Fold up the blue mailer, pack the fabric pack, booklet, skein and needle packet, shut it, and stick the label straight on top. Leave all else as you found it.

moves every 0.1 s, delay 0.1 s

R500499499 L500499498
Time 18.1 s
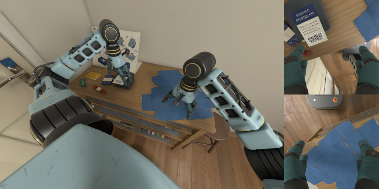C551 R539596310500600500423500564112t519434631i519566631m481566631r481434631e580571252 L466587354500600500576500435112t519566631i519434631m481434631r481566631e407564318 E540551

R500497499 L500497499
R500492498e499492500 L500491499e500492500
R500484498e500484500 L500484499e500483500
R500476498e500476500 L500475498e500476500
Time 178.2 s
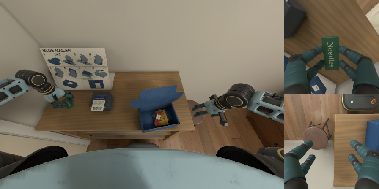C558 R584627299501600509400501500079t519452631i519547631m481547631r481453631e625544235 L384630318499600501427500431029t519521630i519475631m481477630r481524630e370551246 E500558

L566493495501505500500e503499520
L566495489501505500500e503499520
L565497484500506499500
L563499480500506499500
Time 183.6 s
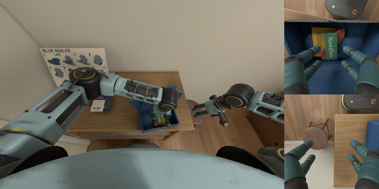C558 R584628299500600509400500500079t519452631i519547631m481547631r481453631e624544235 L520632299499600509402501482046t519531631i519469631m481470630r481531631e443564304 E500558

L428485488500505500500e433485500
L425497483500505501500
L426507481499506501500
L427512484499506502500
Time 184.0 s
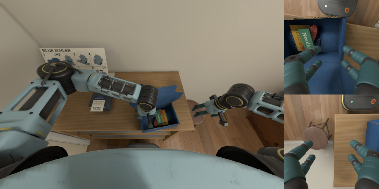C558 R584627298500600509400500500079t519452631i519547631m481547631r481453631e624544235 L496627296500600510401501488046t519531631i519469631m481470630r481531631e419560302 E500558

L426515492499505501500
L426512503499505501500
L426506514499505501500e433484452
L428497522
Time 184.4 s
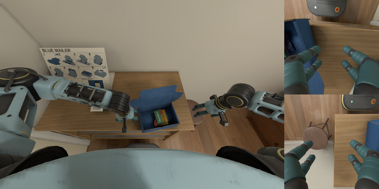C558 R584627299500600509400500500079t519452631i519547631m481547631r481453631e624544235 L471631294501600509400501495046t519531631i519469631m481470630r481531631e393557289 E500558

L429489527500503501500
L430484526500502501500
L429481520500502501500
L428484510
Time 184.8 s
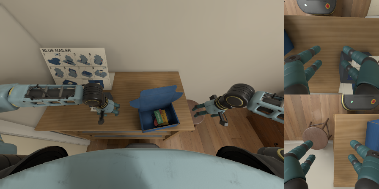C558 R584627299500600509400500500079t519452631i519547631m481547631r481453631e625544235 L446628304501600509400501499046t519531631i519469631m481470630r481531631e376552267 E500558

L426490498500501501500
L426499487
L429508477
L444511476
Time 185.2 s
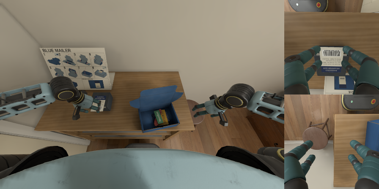C558 R584627299500600509400500500079t519452631i519547631m481547631r481453631e625544235 L424625304501600509400501500046t519531631i519469631m481470630r481531631e370551247 E500558

L467508483
hold
hold
hold
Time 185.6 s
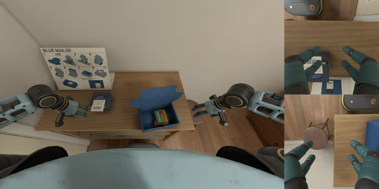C558 R584627299501600509400501500079t519452631i519547631m481547631r481453631e625544236 L410627299501600509400501500046t519531631i519469631m481470630r481531631e370551232 E500558

hold
B498497502
B494488508
B488474516
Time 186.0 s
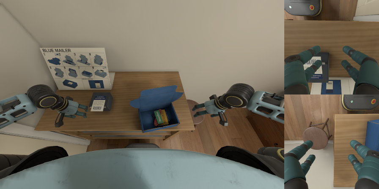C558 R584627299501600509400501500079t519452631i519547631m481547631r481453631e626544235 L410628298500600509400500500046t519531631i519469631m481470630r481531631e371551230 E500558

B482462524
B478452530
B476446533
B475445534
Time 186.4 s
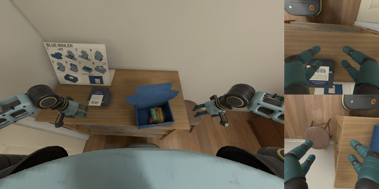C558 R585627298501600509400501500079t519452631i519547631m481547631r481453631e628544235 L410627298500600509400500500046t519531631i519469631m481470630r481531631e373551229 E500558

L499501501 B476448533
B479454529
B483464523
B489477515
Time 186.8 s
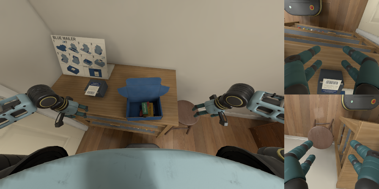C558 R584628299500600509400500500079t519452631i519547631m481547631r481453631e625544236 L409627299500600509400500500046t519531631i519469631m481470630r481531631e370551231 E500558

B495490507
hold
hold
hold
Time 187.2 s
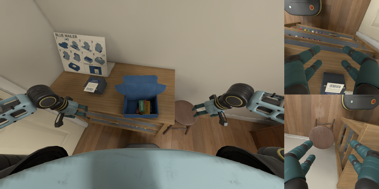C558 R584627299501600509400501500079t519452631i519547631m481547631r481453631e624545236 L409628298500600509400500500046t519531631i519469631m481470630r481531631e369551232 E500558

hold
hold
hold
hold
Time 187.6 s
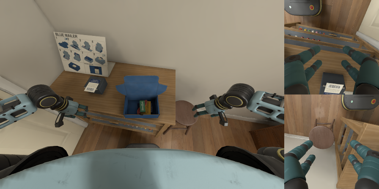C558 R584627299500600509400500500079t519452631i519547631m481547631r481453631e624544236 L409627298500600509400500500046t519531631i519469631m481470630r481531631e369551232 E500558

hold
R486489509499511507500t500502500i500497500m500497500r500503500 L515491515500518492500t500499500i500502500m500502500r500498500
R473479518497522514500t500506500i500492500m500491500r500509500 L531482530501535484500t500495500i500508499m500507500r500492499
R464470525495529519500i500495500m500495500r500505500 L544476542504548478500i500505500m500504500r500495500
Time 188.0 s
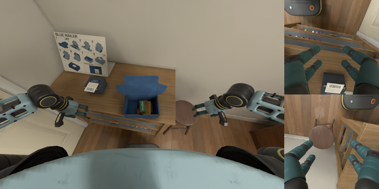C558 R582626301497600508400496507076t519453631i519546631m481546631r481454631e625546238 L412626301506600508401505511045t519531631i519470631m481470630r481530631e369551237 E500558

R462468528494530520500t500506500i500495500m500495500r500505500 L547476545508551476500t500496500i500504500m500504500r500496500
R461468528492530521500t500505500i500495500m500495500r500505500 L547477544512551475500t500496501i500503501m500503501r500497501
R461469527490530521500t500510500i500490500m500490500r500510500 L546477542516549474500t500498500i500504500m500504500r500496500
R460471526488531521500t500503500i500495500m500495500r500505500 L546475543520547473500t500494499i500510498m500510498r500490498
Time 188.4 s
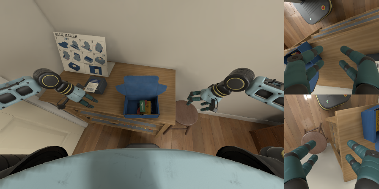C558 R568615310476597505413476543062t519461631i519539631m481539631r481461631e624552246 L429618316537593503430526566033t519525631i519475631m481476631r481525631e371551252 E500558

R459472526486531521500t500504500i500496500m500496500r500504500 L545474544524544473500t500497499i500504499m500503499r500496499
R459472526484530521500t500505500i500495500m500495500r500505500 L546479542528541473500t500500501i500499500m500499500r500501500e516505543
R460471526483528521500t500511500i500489500m500489500r500511500 L543486535529536474500i500496501m500496501r500504501e517509538
R461469526483526520500t500503499i500495499m500495499r500505499 L531493522521524481500e513509526
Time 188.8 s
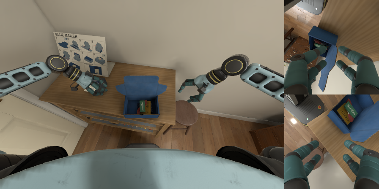C558 R555606318456590502439469573051t519467631i519534631m481534631r481467631e622557254 L444610330562578499477520595025t519522631i519480630m481480630r481520630e375552264 E500558

R462467527482525518500t500506499i500489498m500489498r500511498 Le507507513
R463467526481523517500t500501500i500498500m500499500r500501500 L504499501504503496500
R464469525480522517500t500505500i500493499m500494499r500506499
R462475523477522518500t500503501i500499501m500499501r500501501
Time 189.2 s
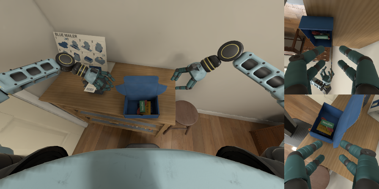C558 R539593329435576499475480595034t519474630i519524630m481524630r481476630e616562267 L452608335574567497500504600030t519523632i519477631m481477631r481522631e378554270 E500558

R463484520476522518500t500502499i500495499m500495499r500505499e484509523
R473492512482515513500t500499501i500501501m500501501r500499501
R487497505491508507500t500500501m500501501r500499501
hold
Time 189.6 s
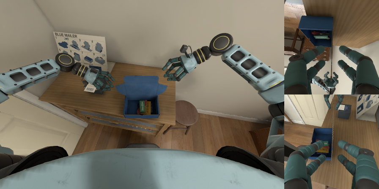C559 R528587336422563497499504600030t519476631i519522631m481522630r481478631e612565274 L452608335575567497500504600030t519523632i519477631m481477631r481522631e378554269 E500558

Rt500501500
hold
hold
hold
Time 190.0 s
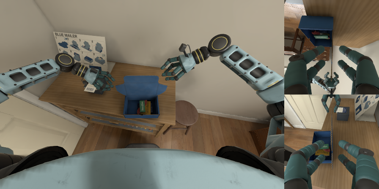C558 R527587336421562497500504600030t519477631i519523631m481523631r481477631e612565274 L452608335575567497500504600030t519523632i519477631m481477631r481522631e378554269 E500558

L501499499
hold
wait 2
R492505498501500500500t500501499i500498499m500498499r500502499 L507506500t500498499i500501500r500499500
R484511498t500501500 L514513500
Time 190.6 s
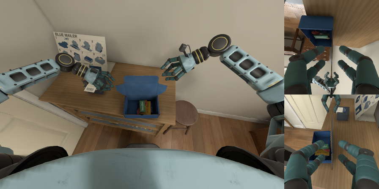C558 R527587336421562498500504600030t519477631i519523631m481523631r481477631e612565274 L452608335575567497500504600030t519523632i519477631m481477631r481522631e378554270 E500558

R478515498t500504499i500493498m500493498r500507498 L519518500501501500500t500495499i500506499m500506499r500494499
R477516498t500502500i500498500m500498500r500502500 L520518499t500498500i500502500m500503500r500498500
R477517498501501500500t500505499i500492498m500492498r500508498 L520518498t500495499i500508498m500508498r500492498
R478516498t500499501i500502501m500502501r500499501 L519516498t500501500i500499500m500499500r500501500
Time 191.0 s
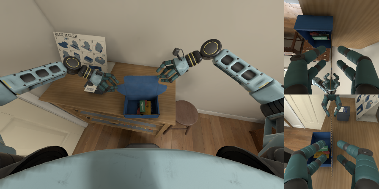C558 R521591336421562498500503600023t519480630i519519630m481519630r481481630e609567276 L458614335575567497501503600023t519520631i519480630m481480630r481519630e380556273 E500558

R485511498t500505499i500493498m500493498r500507498 L513511498i500499501m500499501r500502501e507502510
Rt500499500i500504501m500503501r500497501 L506505498t500502501
Rt500499500i500503501m500503501
Rt500503501i500499502m500499502r500502502 Lt500496500i500504500m500504500r500496500
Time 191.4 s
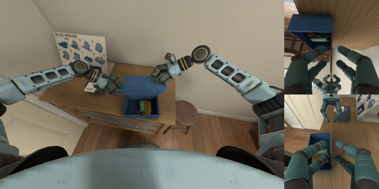C559 R515596335421562499501503600018t519482630i519517630m481517630r481484630e607570277 L463618335575567497501503600024t519520631i519480631m481480631r481520631e382557275 E500558

Rt500503501i500497501r500503501 Lt500495500i500505500m500505500r500495500
Rt500504500i500496500m500496500r500504500 Lt500495500i500505500m500505500r500495500
Rt500505500i500495500m500495500r500505500 Lt500495500i500505500m500505500r500495500
Rt500505500i500495500m500495500r500505500 Lt500495500i500505500m500505500r500495500
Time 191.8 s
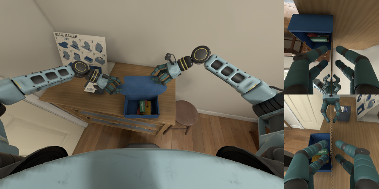C558 R515596335421562499501503600014t519485631i519515631m481515631r481486631e607570277 L463618335575567497501503600014t519515631i519485631m481485631r481515631e382557275 E500558

Rt500505500i500495500m500495500r500505500 Lt500495500i500505500m500505500r500495500
Rt500505500i500495500m500495500r500505500 Lt500495500i500505500m500505500r500495500
Rt500505500i500495500m500495500r500505500 Lt500495500i500505500m500505500r500495500
Rt500505500i500495500m500495500r500505500 Lt500495500i500505500m500505500r500495500
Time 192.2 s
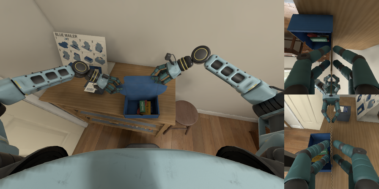C558 R515596335421562499501503600002t519491631i519509631m481509631r481491631e607570277 L463618335575567497501503600002t519509631i519491631m481491631r481510631e382557275 E500558

Rt500503499i500496498m500495498r500505498 Lt500499500i500501500m500503500r500497500
Rt500510495i500485492m500484492r500515492 Lt500493497i500511495m500510495r500489495
Rt500516490i500476485m500475484r500524485 Lt500486492i500521488m500520488r500479488
Rt500518489i500473483m500473482r500526483 Lt500482489i500528482m500527482r500473482
Rt500517490 Lm500526483r500474483
L500499499
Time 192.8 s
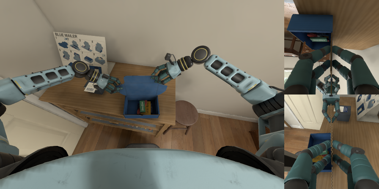C558 R515596335421562499501503600000t519494630i519507630m481507631r481494631e607570277 L463618335575567497501503600000t519506630i519493631m481494630r481506631e382557275 E500558

Lt500484491m500525484
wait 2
R501500494511500500500
R501501489524500500500
R501503483539500500500
R501507480549500500500
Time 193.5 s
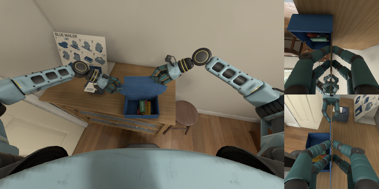C559 R515596334422561510501486599000t519494630i519507631m481507630r481494631e612569271 L463618335575566497501503600000t519506630i519493631m481493630r481506630e382557275 E500558

R502511480555500499500
R501514481557499499500t500515492m500475484
R500516483554499499500
R499517485550498500500
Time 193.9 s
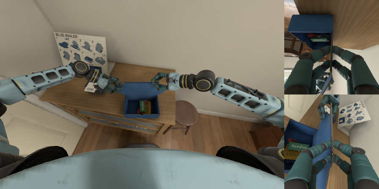C558 R515599330422543546501428569000t519495629i519508631m481507630r481494631e619569257 L463618336575567497501503600000t519506630i519493631m481493630r481506630e382557277 E500558

R499517487547498500500
R500520490550499499500
R501523494554501499500e463569448
R502525497556502499500e455563460
